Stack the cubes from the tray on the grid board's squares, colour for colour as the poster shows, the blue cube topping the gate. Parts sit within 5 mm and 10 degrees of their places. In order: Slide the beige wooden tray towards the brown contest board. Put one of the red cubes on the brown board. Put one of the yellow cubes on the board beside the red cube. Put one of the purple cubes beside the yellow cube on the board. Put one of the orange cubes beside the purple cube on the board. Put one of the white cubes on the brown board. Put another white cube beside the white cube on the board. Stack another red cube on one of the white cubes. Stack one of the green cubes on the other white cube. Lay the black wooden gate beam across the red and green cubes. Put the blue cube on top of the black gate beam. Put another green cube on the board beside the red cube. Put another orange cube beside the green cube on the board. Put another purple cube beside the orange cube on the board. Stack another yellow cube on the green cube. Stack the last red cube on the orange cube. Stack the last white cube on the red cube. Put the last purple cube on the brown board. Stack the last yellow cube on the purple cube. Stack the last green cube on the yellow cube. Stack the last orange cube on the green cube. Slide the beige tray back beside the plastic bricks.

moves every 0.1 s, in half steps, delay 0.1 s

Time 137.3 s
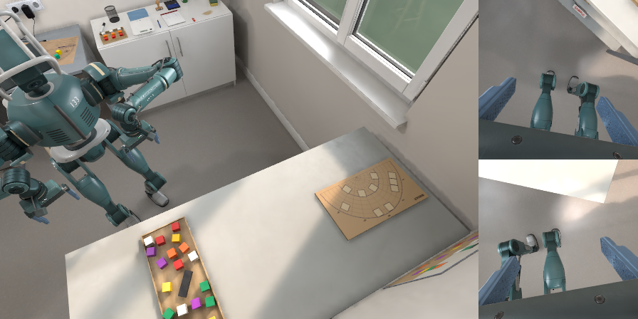C556 R328709340500600499435500424110e259667313 L395704401500600500434500424110e422659470

hold
R500496500 L500496500
R500486500e500486500 L500486500e500486500
R500472500e500472500 L500472500e500472500
R500460500e500460500 L500460500e500460500
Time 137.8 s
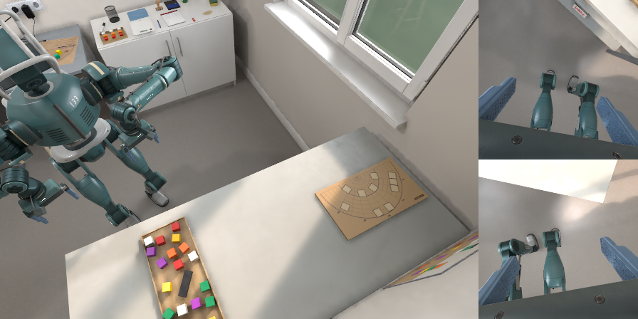C556 R328707340500600500435500424110e259665313 L395701401500600500434500424110e422658470

R500452500e500456500 L500452500e500456500
R500448500e502454500 L500448500e500452500
R500450500e500454500 L500450500e500454500
R500456500e500454500 L500454500e500456500
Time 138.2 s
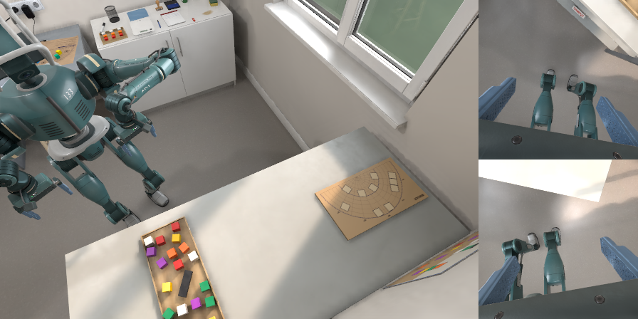C556 R328695340500600500435500424110e259654313 L395690401500600500434500424110e421646470

R500456500e500456500 L500456500e500456500
R500458500e500458500 L500458500e500456500
R500456500e500456500 L500456500e500456500
R500456500e500456500 L500456500e500456500
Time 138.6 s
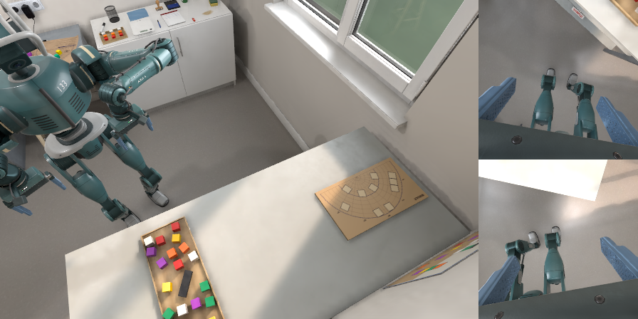C556 R328686340500600500435500424110e259644313 L395680401500600500434500424110e421637470

R500458500e500456500 L500458500e500456500
R500458500e500456500 L500458500e500456500
R500458500e500456500 L500458500e500458500
R500464500e500460500 L500466500e500462500
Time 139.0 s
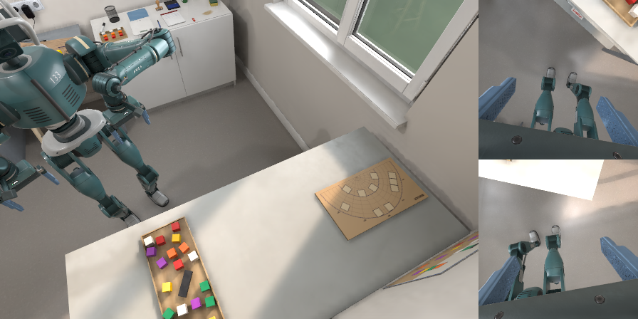C556 R328677340500600499435500424110e259635313 L395671401500600500434500424110e421628470

R500478500e498470500 L500478500e502470500
hold
hold
R500500500
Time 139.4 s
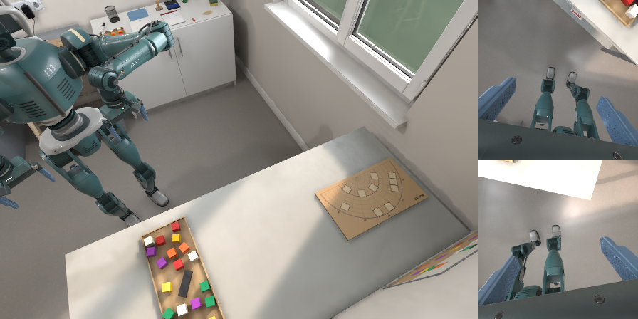C556 R328674340500600500435500424110e259631313 L395668401500600500434500424110e422624470

hold
hold
hold
B500501499
B500503497
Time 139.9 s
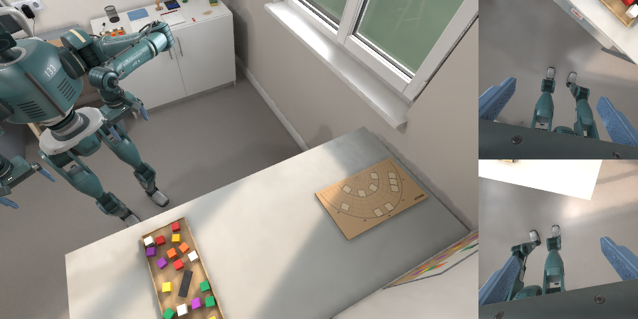C556 R328674340500600500435500424110e259631313 L395668401500600500434500425110e422624470

B499505494
B499507491
B499509489
B499510487
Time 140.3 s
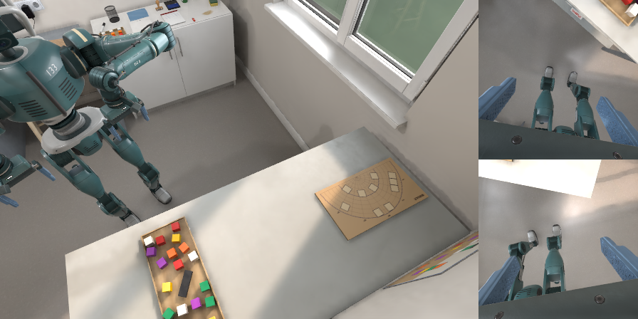C556 R327674342500600499433500426110e258631315 L396668401500600500433500426110e423624470

B499512485
B498514483
B498516481
B498518479
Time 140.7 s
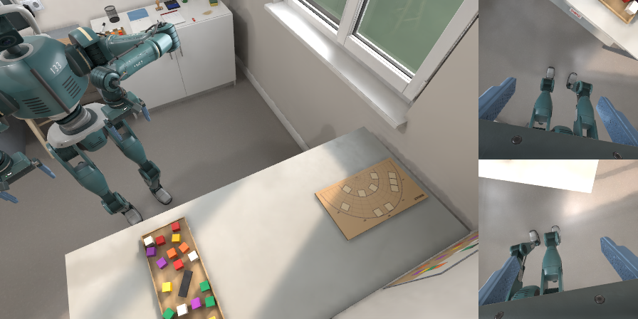C556 R326674345500600500430500429110e256631321 L397668401500600500430500429110e427624468

B498520476
B498521474
B498523472
B498524471
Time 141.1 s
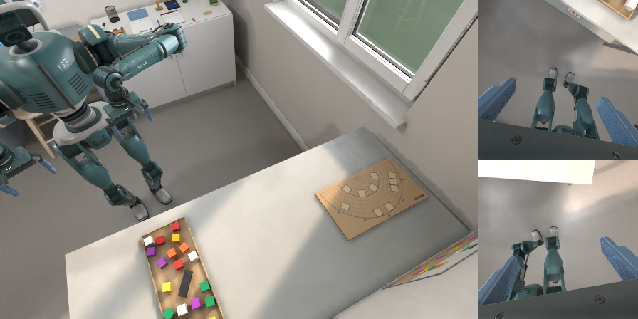C556 R324674351500600500424500435110e251631334 L399668401500600500424500435110e436624465

B498526469
B497527467
B497529465
B497530463
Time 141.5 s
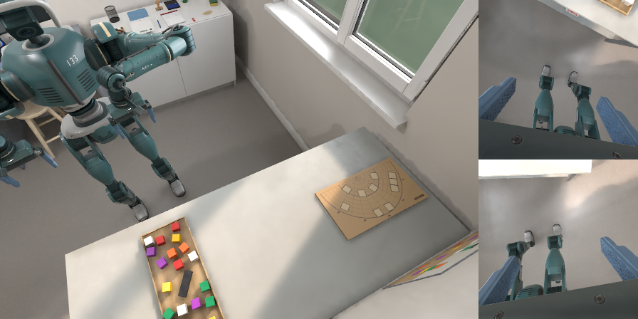C556 R322674359500600500418500443110e248631349 L402668401500600500418500443110e444624461

B497532461
B497533460
B497534459
B497535458
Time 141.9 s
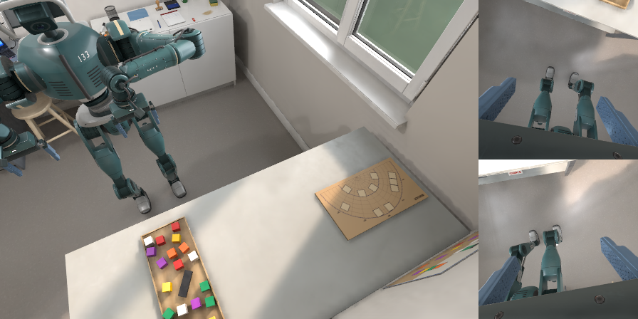C556 R320674368500600499412500453110e246631367 L405668400500600500412500453110e454624455

B497536456
B497537455
B497538454
B497539453
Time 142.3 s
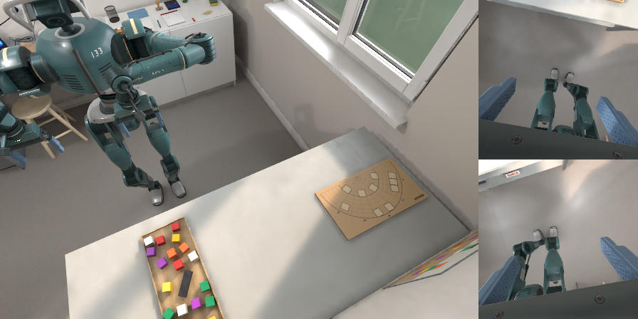C556 R320674378500600499406500465110e246631388 L408668399500600500406500465110e464624447

B497539452
B497540452
B497540451
B497541450
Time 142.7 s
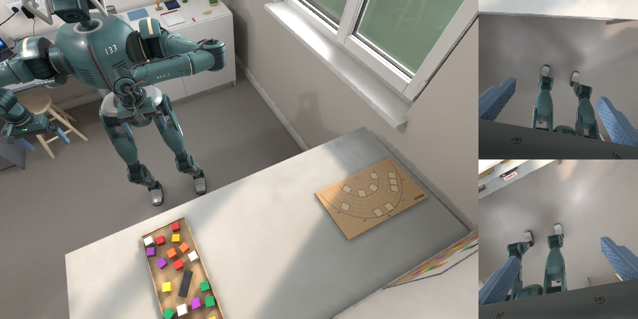C556 R321674390500600499402500479110e250631409 L411668397500600500402500479110e474624437

B497541450
B497541450
B497541450
B497542449
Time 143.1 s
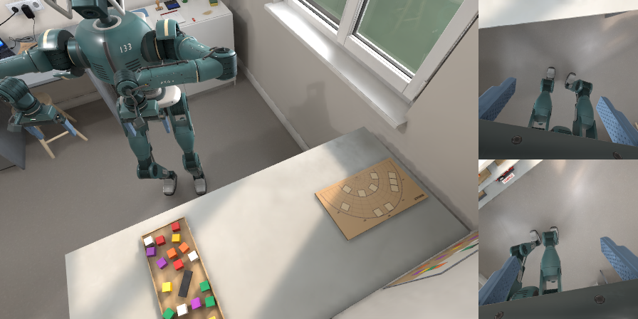C556 R324674401500600500400500494110e256631431 L414668395500600500400500494110e482624424

B496542449
B496542449
B497541450
B497541451
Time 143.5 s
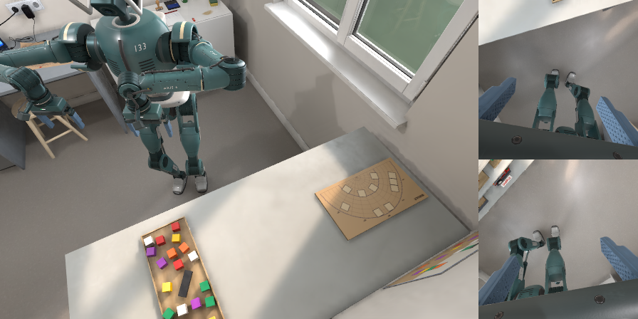C556 R328674411500600499400500508110e264631447 L417668393500600500400500508110e487624415

B497541451
B497540451
B497539452
B497539453
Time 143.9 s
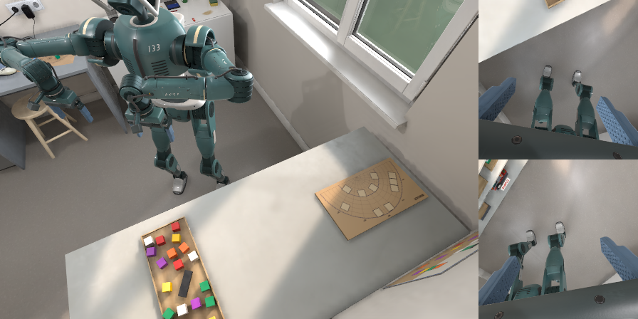C556 R335674421500600500403500524110e279631470 L420668389500600500403500524110e493624397

B497539453
B497538454
B497536455
B497535457
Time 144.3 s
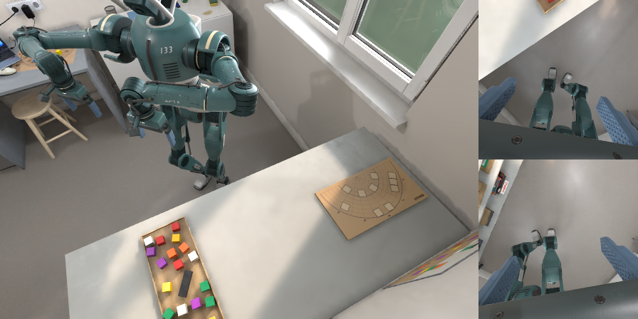C556 R342674430500600500407500537110e293631486 L421668386500600500407500537110e495624384

B497535458
B497534459
B497532461
B497531463
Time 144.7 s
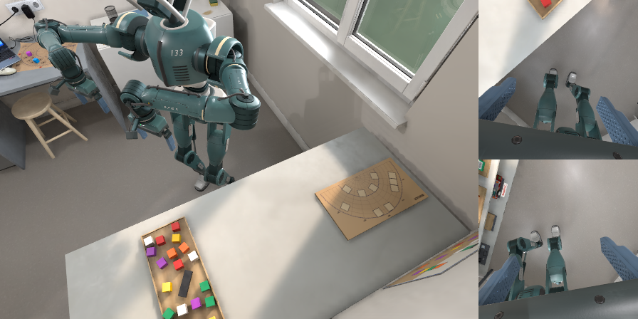C556 R349674436499600500412500548110e308631498 L423668383500600500412500548110e496624372

B497530464
B497528465
B497527467
B498525469
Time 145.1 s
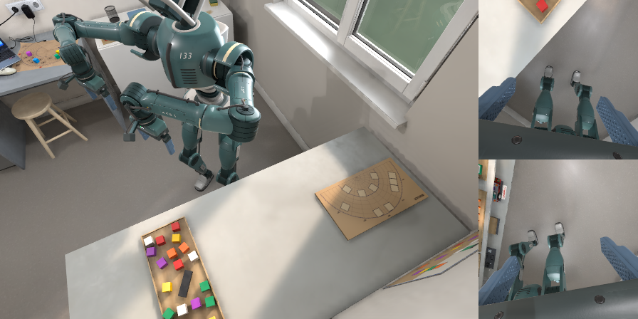C556 R356674441499600500418500557110e321631507 L423668381500600500418500557110e495624362

B498524471
B498522473
B498520475
B498519477
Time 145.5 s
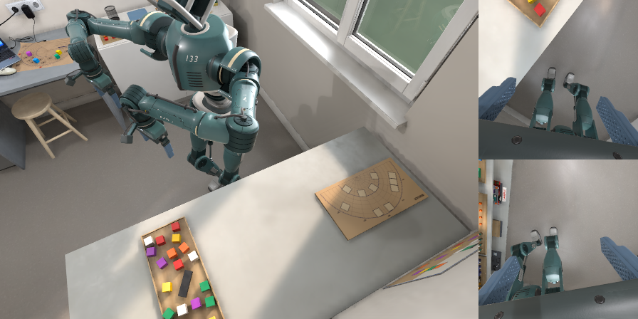C556 R361674444499600500423500564110e332631513 L424668379500600500423500564110e493624354

B498517480
B498515482
B499513484
B499512485
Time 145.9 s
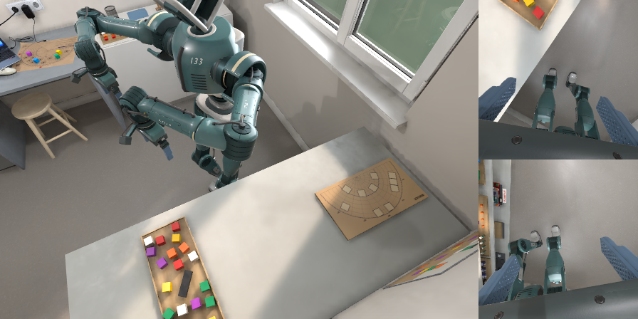C556 R365674446499600500426500567110e338631515 L424668377500600500426500567110e492624350

B499510488
B499508490
B499506493
B499504495
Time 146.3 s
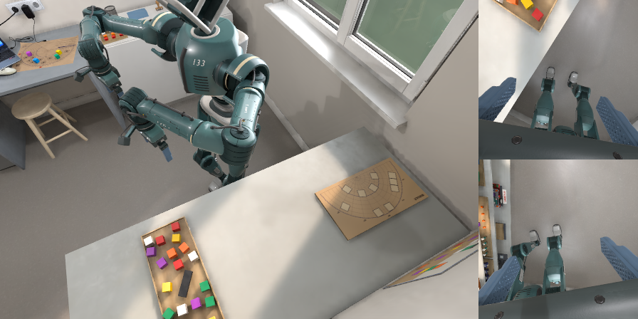C556 R368674447499600500429500570110e344631518 L424668376500600500429500570110e491624346

hold
hold
hold
hold
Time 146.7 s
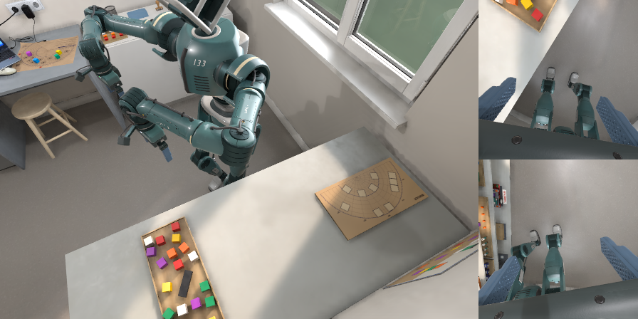C556 R368674447500600500429500570110e345631518 L424668376500600500429500570110e491624346

L498500498
L491500491501498504500
L480500485501494508500e497520496
L472500474502490512500e495534495
L464502465502488514500e497546492
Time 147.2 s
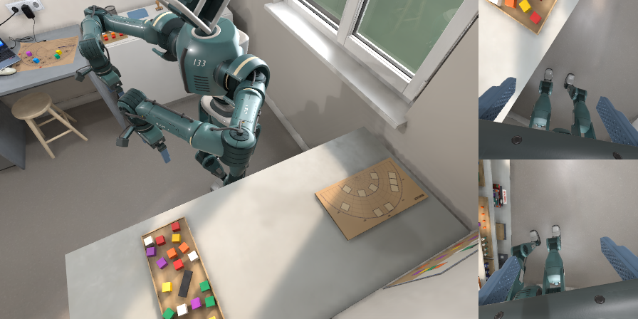C556 R368674447499600500429500570110e345631518 L422668375497600500428498569110e491625345

L460502451502484516500e495548495
L459506439503478518500e497556496
L463512425503472520500e503566495
L473520411503466518500e506574499
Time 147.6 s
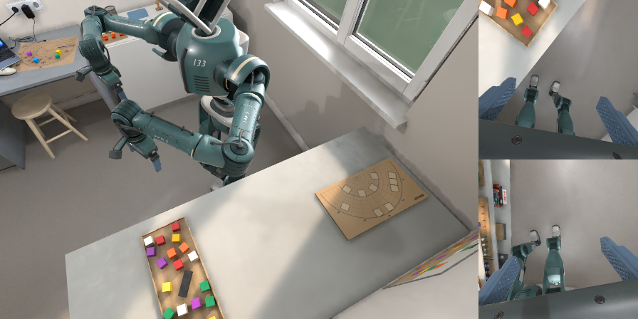C556 R368674447500600500429500570110e345632518 L413669363484599501419486557110e490640344

L485532399504460514500e510576502
L500548389506456511500e517584508
L519560382505454507500e520582511
L541574381504450501500e524578515
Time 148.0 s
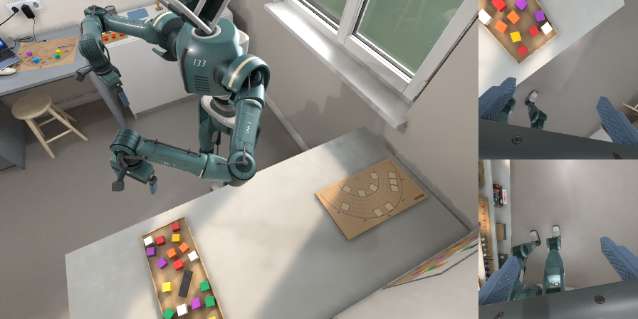C556 R368674447500600500429500570110e345631518 L411677340474597499408476530110e493657345

L562588386505448495500e527576518
L581598393507450491500e530572522
L595602405506452487500e532566524
L606602422508454485500e534558525
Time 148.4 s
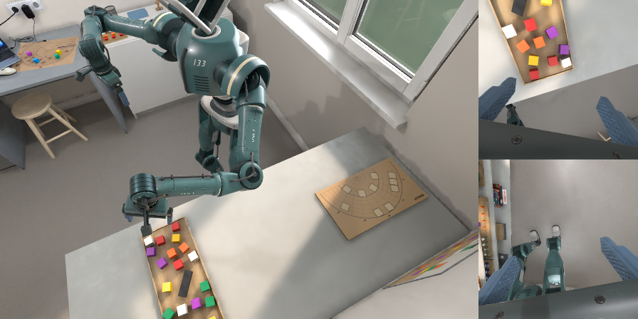C556 R368674447500600500429500570110e345631518 L425696316480598496402479493110e500672350

L608598439508458483500e532550526
L604588454506464483500e530542524
L594576468506470483500e527534520
L580560480504476485500e523526517
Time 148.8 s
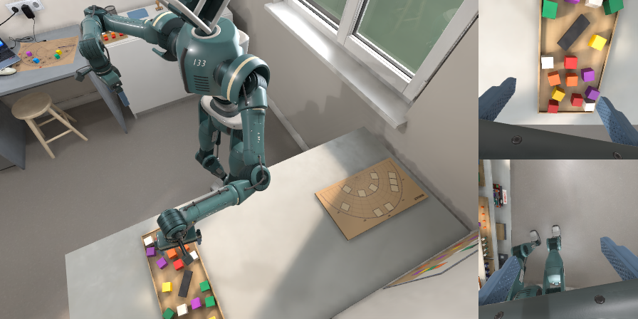C556 R368674447499600500429500570110e345631518 L445714305491600498406491466110e505679354

L561542489502482488500e516518514
L538526494503490492500e509510509
L514512498
hold
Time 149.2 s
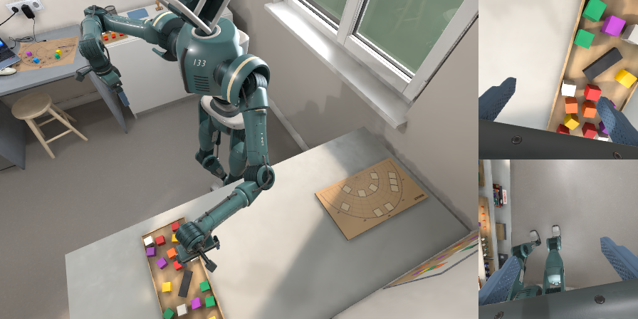C556 R368674447499600500429500570110e345631518 L458724302500600500412500453110e508684356

L500498500
hold
L500500500500500500460
L496512499500500500460
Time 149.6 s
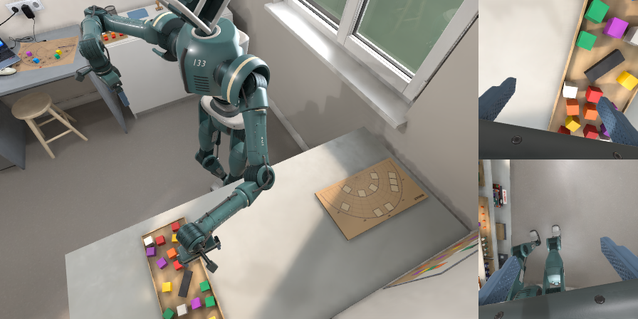C556 R368674447499600500429500570110e345631518 L459724302500600500412500453110e508684356

L492526497500500500460
L485548496500502500460
L481568495500502500460
L481578495500502500460
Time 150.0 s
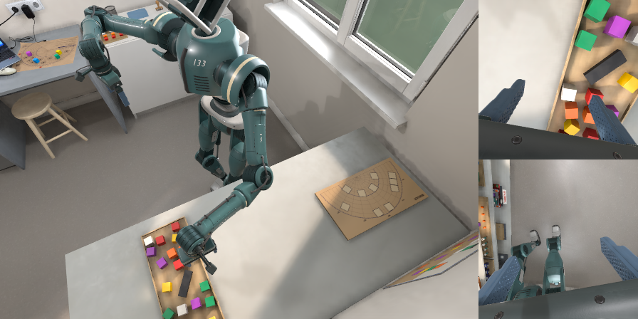C556 R368674447499600500429500570110e345631518 L457731301500600501411500454079e505686357

L485574496498502500460
L492556497498502500460
L496538499498500500464
L498518498
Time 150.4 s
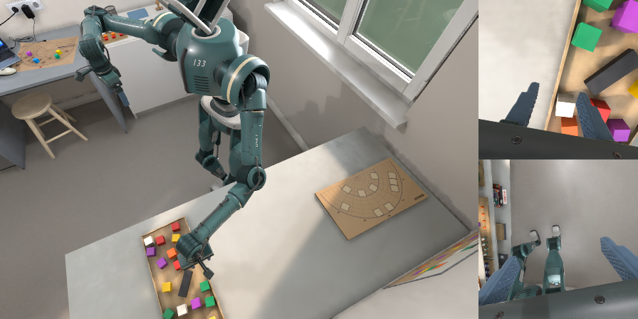C556 R368674447499600500429500570110e345631518 L454745301500600500411501455047e501688359

L500508500500500500500
hold
hold
L500508500
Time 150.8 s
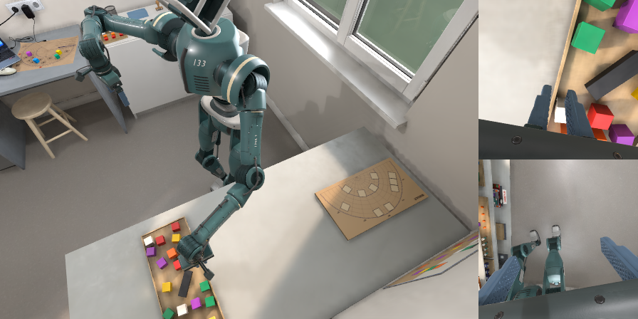C556 R368674447499600500429500570110e345631518 L454747300500600500411500455020e500688359

L500518500500500502500
L500530500
L500536500
L500534500
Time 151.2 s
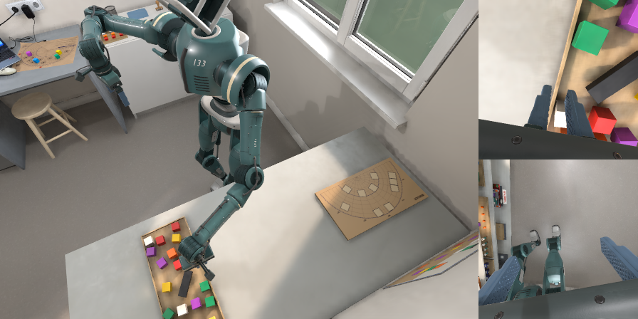C556 R368674447499600500429500570110e345631518 L454752300499600500411500455020e499689360

L500528500
L500518500
L500512500
hold
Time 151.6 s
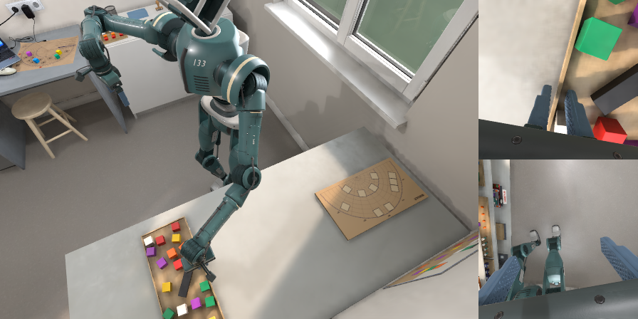C556 R368674447499600500429500570110e345631518 L454757301499600500411499455020e497690361

hold
hold
L500500500500500500480
hold
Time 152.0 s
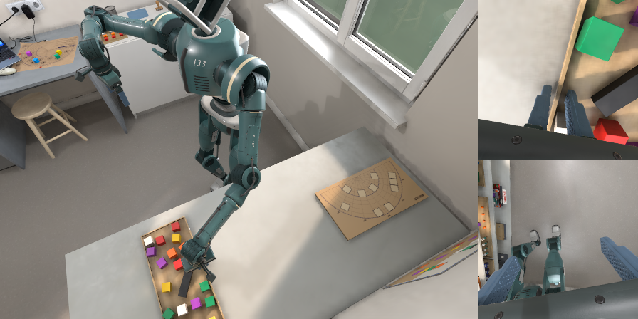C556 R368674447499600500429500570110e345631518 L454758301499600500411499455019e497690361

hold
hold
hold
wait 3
L503498504
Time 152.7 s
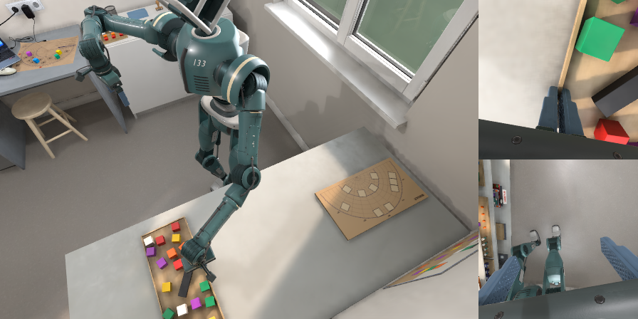C556 R368674447499600500429500570110e345631518 L454758301499600500411500455005e497690361

L509498509
L520498515502500500500
L532498522
L541498530
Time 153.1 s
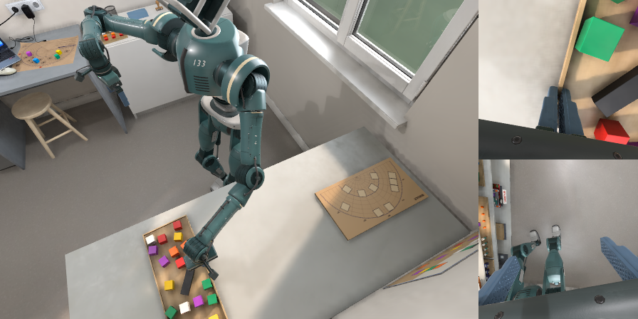C556 R368674447500600500429500570110e345631518 L457758303500600500411500455005e500691362

L552498537
L563500545
L572500550
L577500553e595494530
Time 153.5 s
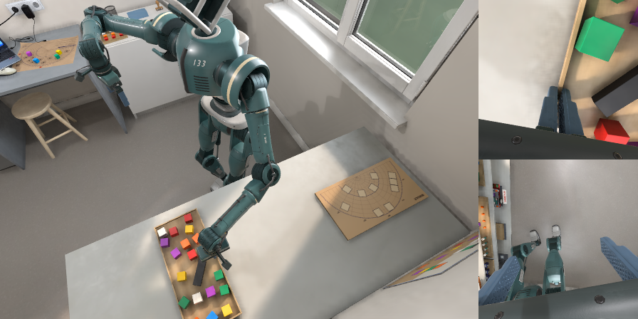C556 R368674447500600500429500570110e345631518 L469758311499600500411499455005e515695366

L579500553
L577500555502502500500
L577500555
L577500555
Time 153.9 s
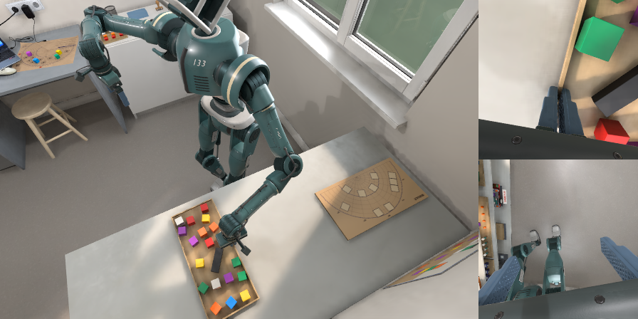C556 R368674447500600500429500570110e345631518 L485757322500600500410499456005e536693374

L577500553
L577500553
L576500551
L568500547
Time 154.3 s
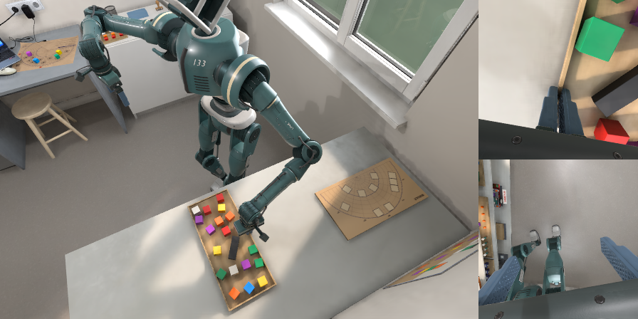C556 R368674447500600500429500570110e345631518 L503757335499600499410499456005e556683385

L558500540
L547500533502500500500
L536500527
L525500517
